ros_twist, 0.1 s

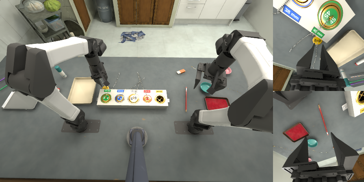R 210 -322 144, 2 1 -100, 36 93 1, 75. L 281 199 72, 0 1 -100, -42 91 0, 23. Camera -92 1 629, 51 1 -86, 2 -100 0

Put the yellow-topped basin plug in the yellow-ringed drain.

right_twist: {linear: {x: 0.000, y: 0.000, z: 0.000}, angular: {x: 0.00, y: 0.00, z: 0.00}}
right_gripper: {position: 0.075}
left_twist: {linear: {x: 0.025, y: -0.003, z: -0.041}, angular: {x: -0.01, y: -0.04, z: 0.33}}
left_gripper: {position: 0.023}
